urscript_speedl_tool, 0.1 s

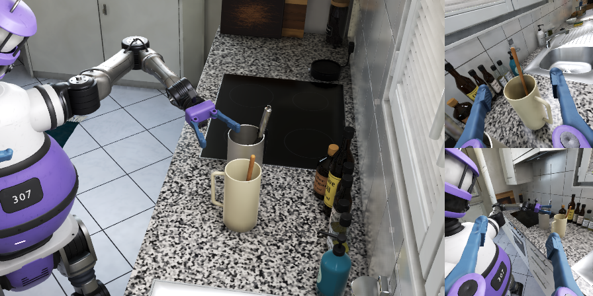R -481 707 964, 57 7 82, 73 41 -54, 100. L 17 906 1268, 56 16 -82, -83 9 -55, 100. Camera 1181, 2 60 80, 100 -3 0

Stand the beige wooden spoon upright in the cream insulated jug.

speedl(in_tool([0.000, 0.000, 0.001, 0.00, 0.00, 0.00]), a=5) # right
rq_move(0) # right
speedl(in_tool([0.016, -0.002, -0.065, 0.00, 0.00, 0.00]), a=5) # left
rq_move(0) # left
